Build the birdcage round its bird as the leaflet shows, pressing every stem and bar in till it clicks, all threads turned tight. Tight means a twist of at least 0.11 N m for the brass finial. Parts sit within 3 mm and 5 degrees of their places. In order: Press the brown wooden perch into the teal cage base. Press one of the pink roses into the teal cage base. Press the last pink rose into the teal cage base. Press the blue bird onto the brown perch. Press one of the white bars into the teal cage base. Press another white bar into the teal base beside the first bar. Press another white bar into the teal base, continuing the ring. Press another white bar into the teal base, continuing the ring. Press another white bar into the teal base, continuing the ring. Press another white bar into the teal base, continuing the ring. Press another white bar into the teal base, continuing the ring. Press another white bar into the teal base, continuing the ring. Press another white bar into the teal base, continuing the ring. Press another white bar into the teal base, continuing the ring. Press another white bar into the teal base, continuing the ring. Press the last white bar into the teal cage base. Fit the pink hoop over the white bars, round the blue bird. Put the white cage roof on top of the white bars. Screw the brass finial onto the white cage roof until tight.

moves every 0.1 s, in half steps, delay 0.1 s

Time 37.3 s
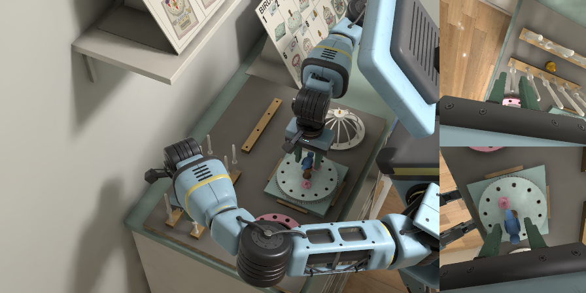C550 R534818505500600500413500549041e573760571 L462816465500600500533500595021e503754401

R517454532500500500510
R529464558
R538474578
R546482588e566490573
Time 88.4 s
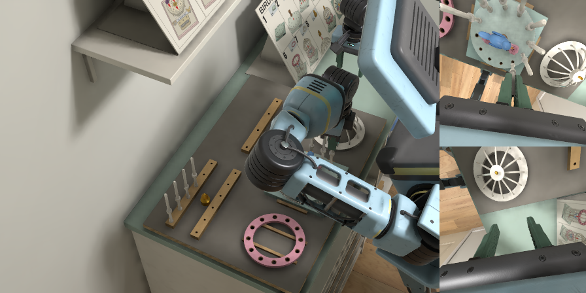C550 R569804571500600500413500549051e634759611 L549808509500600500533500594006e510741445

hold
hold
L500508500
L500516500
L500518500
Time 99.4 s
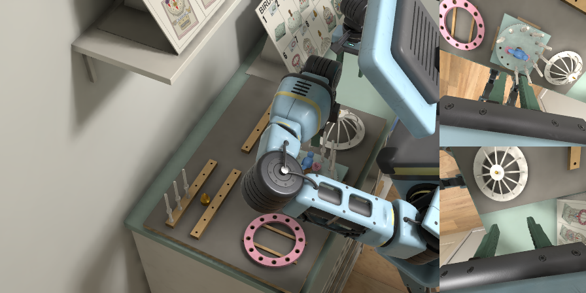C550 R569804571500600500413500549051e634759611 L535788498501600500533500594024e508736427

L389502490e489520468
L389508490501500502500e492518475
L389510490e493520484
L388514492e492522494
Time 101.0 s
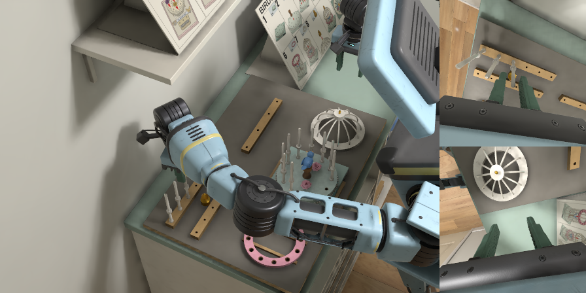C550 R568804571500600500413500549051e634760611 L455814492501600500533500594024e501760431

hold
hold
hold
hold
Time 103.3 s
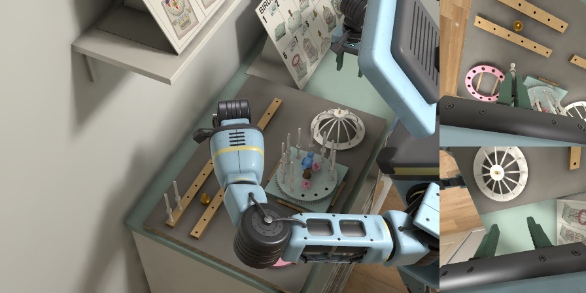C550 R569804571500600500413500549051e634759611 L492804484499600500533500594006e502752409

L610506496e504484494
L609506500e502486508
L609506507e501486523
L607504513
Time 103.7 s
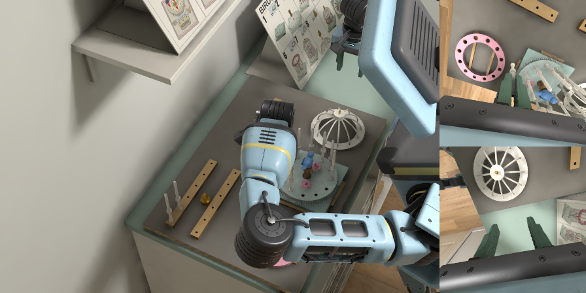C550 R569804571500600500413500549051e634759611 L515805484499600500533500594006e503749408

L606502522
L602502528
L590500532
L569500532
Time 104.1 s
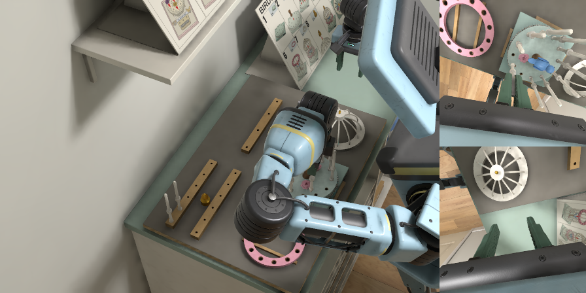C550 R569804571500600500413500549051e634759611 L537806489500600500533500594006e503746419

L544506526e506490544
L521516514e504496524
L506518504
hold
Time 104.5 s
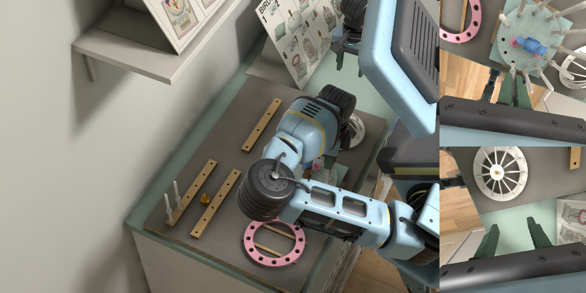C550 R569804571500600500413500549051e634759611 L546808493500600500533500594006e505743429

L500502500
hold
hold
L498508501
L498516501
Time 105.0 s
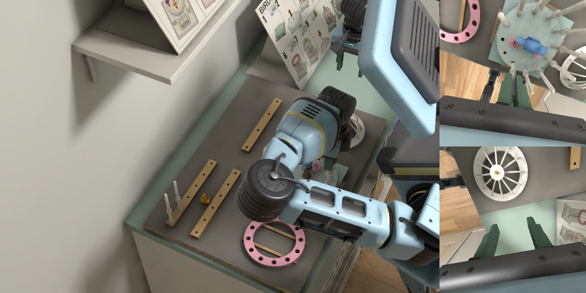C550 R569804571500600500413500549051e634759611 L546809493500600500533500594006e505744429

L498518501
L500516500
L500516500
L500516500
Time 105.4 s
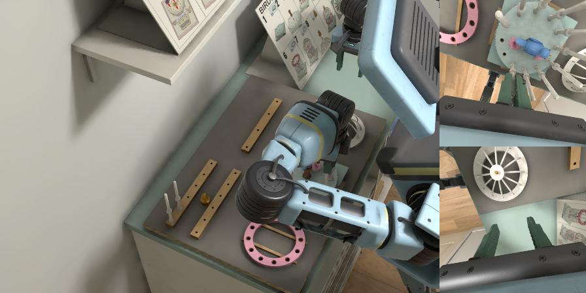C550 R569804571500600500413500549051e634759611 L545813493500600500533500594006e504746430

L500514500
L500516500
hold
hold
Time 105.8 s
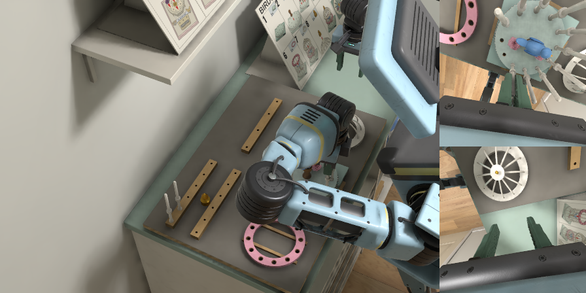C550 R569803571500600500413500549051e634759611 L545814493500600500533500594006e504747430

L498506501
L498498501
L500496500
hold
hold
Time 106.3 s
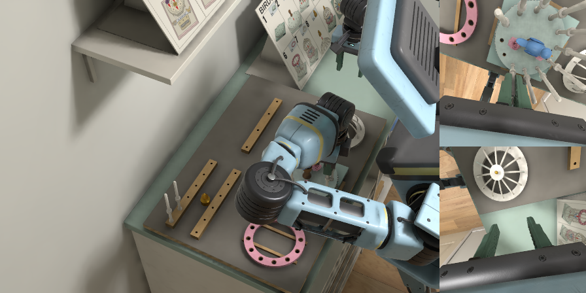C550 R569804571500600500413500549051e634760611 L545814493500600500533500594006e504747430

L498496501500500500511
L498498501
hold
L500496500
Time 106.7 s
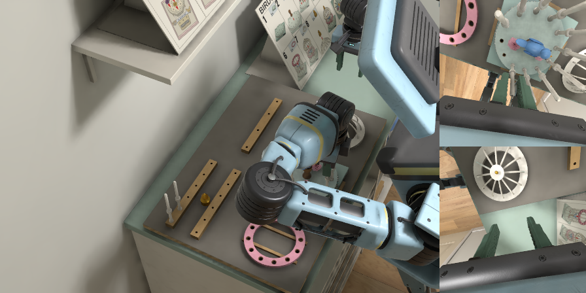C550 R569803571500600500413500549051e634759611 L545813493500600500533500594017e504747430

L500478500
L499456498
L492434496
L479424494500500500507
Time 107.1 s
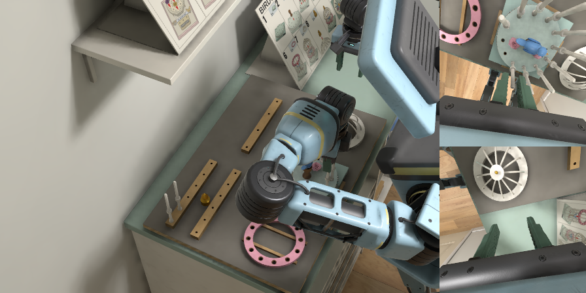C550 R569804571500600500413500549051e634759611 L545807493500600500533500594017e504745429

L451440484e504480454
L423464477e497498440
L403488473e494514437
L395506475
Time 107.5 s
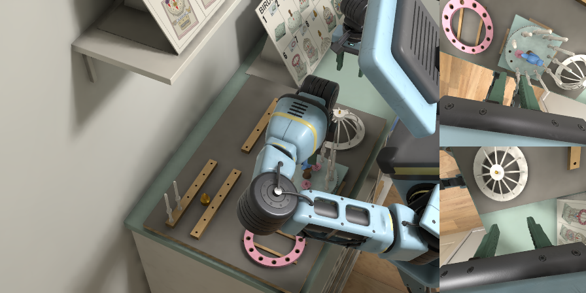C550 R569803571500600500413500549051e634759611 L533795489500600501533499594024e505741419

L394516478
L395518480
L393522482
L394522484
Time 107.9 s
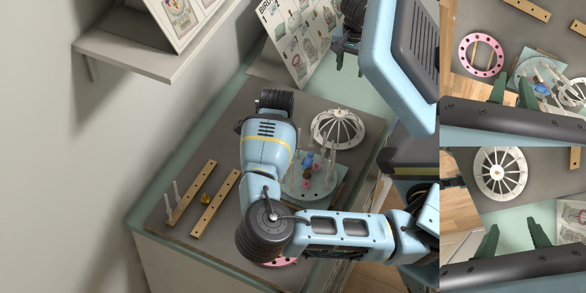C550 R569804571500600500413500549051e634759611 L510798484501600500533499594024e503747409

L393522487e497518490
L394522490e496514501
L393522493e495514510
L391522495
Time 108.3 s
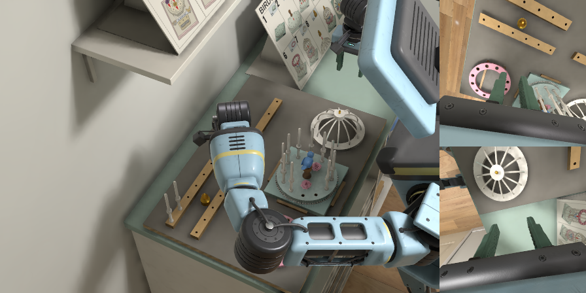C550 R569803571500600500413500549051e634759611 L487803481501600500533499594024e503752406

L392524499
L394524503
L397524508
L405526512
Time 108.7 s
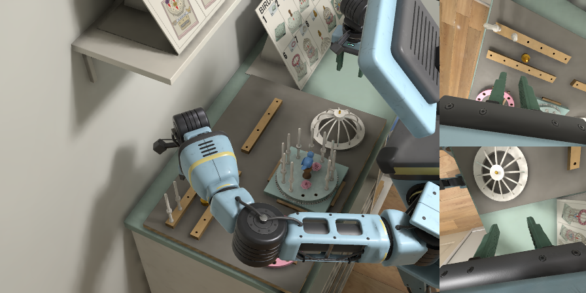C550 R569804571500600500413500549051e634759611 L464808481501600500533499594024e501756412

L429524515
L454524515
L478528511e499508528
L493532504
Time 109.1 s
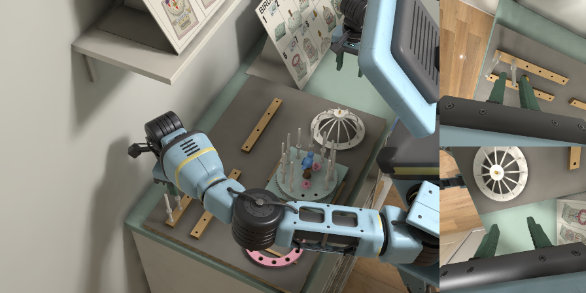C550 R569804571500600500413500549051e634759611 L450813483501600500533499594024e500761424

L499522503
L500508500
hold
hold
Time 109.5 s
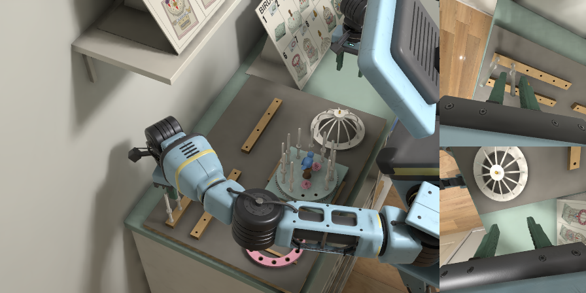C550 R569803571500600500413500549051e634760611 L450817483500600500533499594024e500762425

L501500502500500500476
hold
L500500500
hold
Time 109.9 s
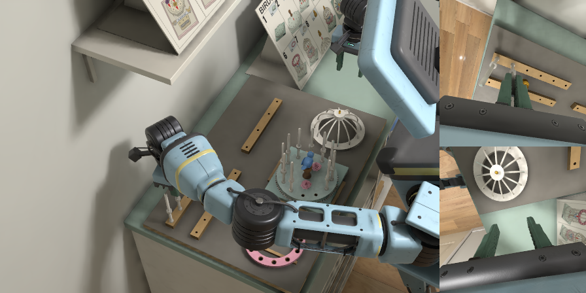C550 R569804571500600500413500549051e634760611 L450817483500600500533500594006e500762425

L500496500
L500478500
L504458501
L528452501
L555454501
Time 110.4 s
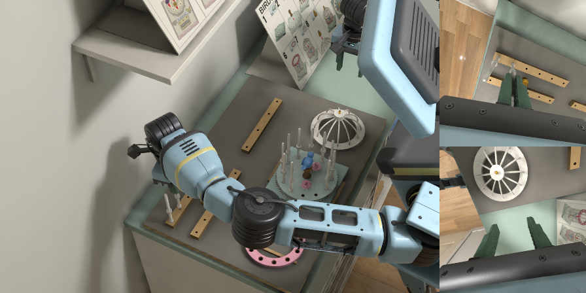C550 R568804571500600500413500549051e634760611 L450813483500600501533499594006e500760425

L582468499
L603480500e504476448
L614490501
L616494500
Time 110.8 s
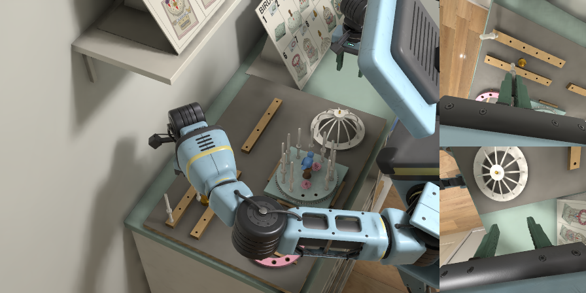C550 R569803571500600500413500549051e634759611 L466806484499600500533500594006e501755415

L617498498
L617498498e505488477
L616500500e505484490
L616500500e504486499
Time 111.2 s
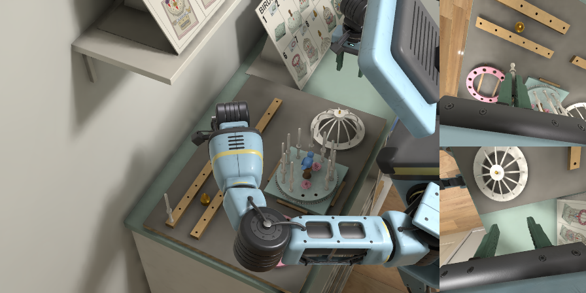C550 R568804571500600500413500549051e634759611 L491805484499600500533500594006e502753408

L616502500e502490508
L615500505e502486518
L615502511e500486532
L612502516e502478544
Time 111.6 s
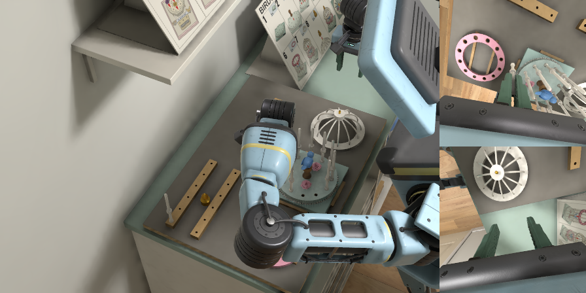C550 R569804571500600500413500549051e634760611 L516805484499600500533500594006e503750409

L595504520
L574506522
L545514515
L519520506
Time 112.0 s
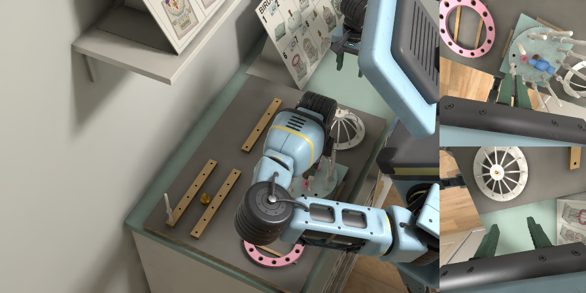C550 R569804571500600500413500549051e634760611 L536806488499600500533500594006e503746419

L505514503
L503506501
hold
hold
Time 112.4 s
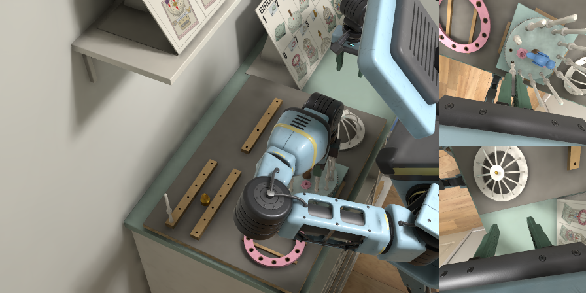C550 R568804571500600500413500549051e634760611 L539809489500600500533500594006e503747421

L496508499
L496516499
L497518499
L500518500
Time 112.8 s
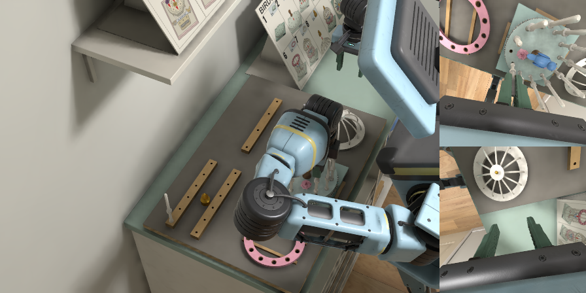C550 R569804571500600500413500549051e634760611 L538810489500600500533500594006e503748421

L500518500
L500516500
L500512500
L500516500
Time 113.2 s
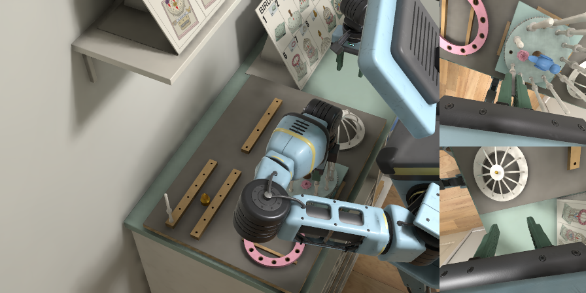C550 R569803571500600500413500549051e634760611 L538813489500600500533500594006e502750422

hold
hold
L498506501
L498498501
L498496501
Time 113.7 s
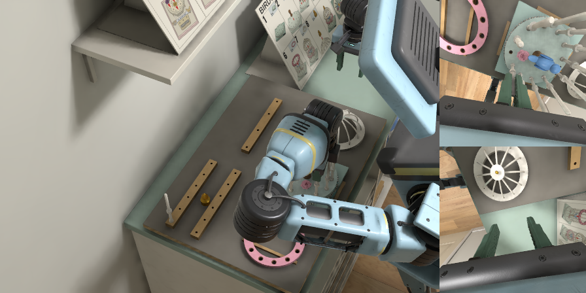C550 R569804571500600500413500549051e634760611 L538813489500600500533500594006e502750422

hold
hold
L500496500
L500496500499500498511
L500498500
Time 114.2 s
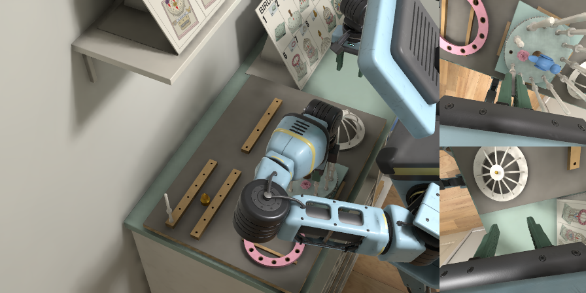C550 R569803571500600500413500549051e634760611 L538813489500600500533500594006e502750422

hold
hold
L500490500
L500470500
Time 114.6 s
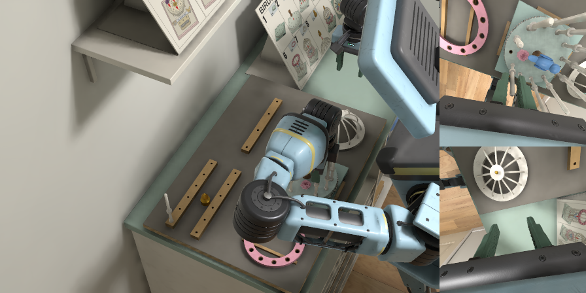C550 R569804571500600500413500549051e634760611 L538813489500600500533500594017e502750422

L494448502
L485434505e511462490
L462440506500500500507e510470484
L431460508
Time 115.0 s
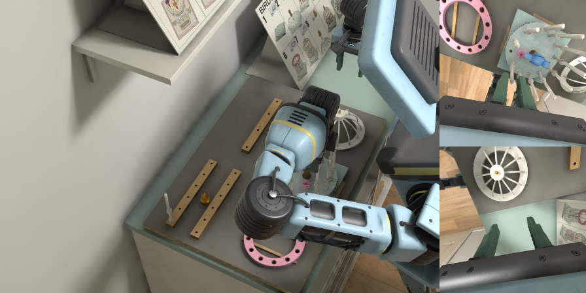C550 R569803571500600500413500549051e634759611 L536801490500600500533500594019e504745420

L408486502
L397504494
L394512484
L396516477
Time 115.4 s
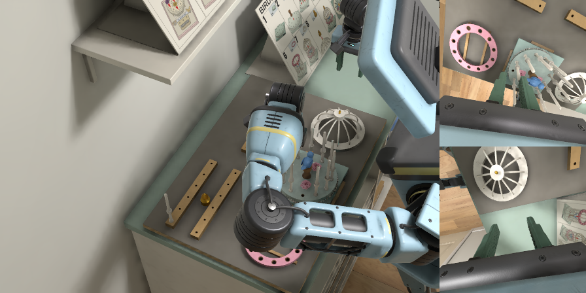C550 R568804571500600500413500549051e634759611 L516799489501600500533500594024e503747414

L398520472e498518469
L399522468
L400520465
L400520465
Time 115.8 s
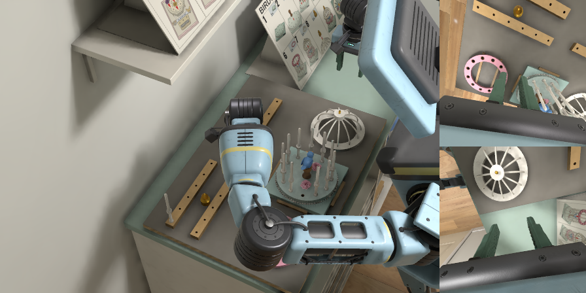C550 R569804571500600500413500549051e634759611 L494803483501600500533499594024e503751407

L400520465
L399520468
L398520472e497508509
L398520476499500503500
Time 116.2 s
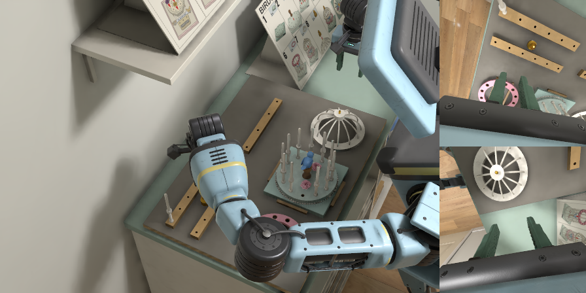C550 R569804571500600500413500549051e634759611 L472807475501600500533499594024e502756404

L399518487
L401518499
L416516508
L443516512
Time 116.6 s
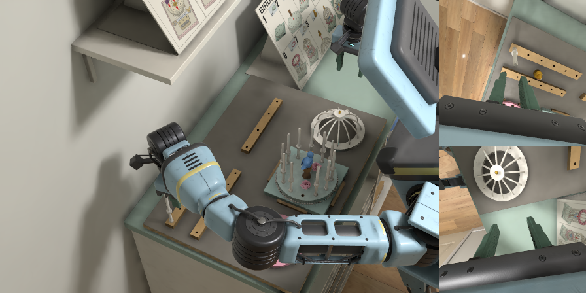C550 R569803571500600500413500549051e634759611 L451811472501600500533500594024e501759412

L468520512
L486528509
L497528503
hold
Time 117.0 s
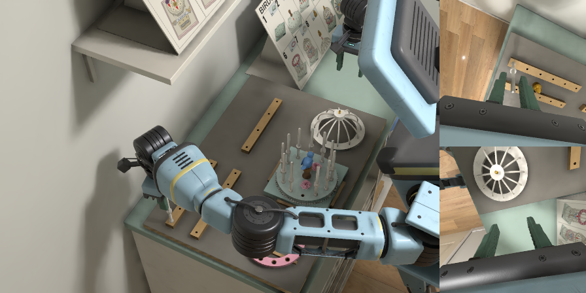C550 R569804571500600500413500549051e634759611 L445816474501600500533500594024e500762421

hold
hold
L500500500
L500500500500500500476
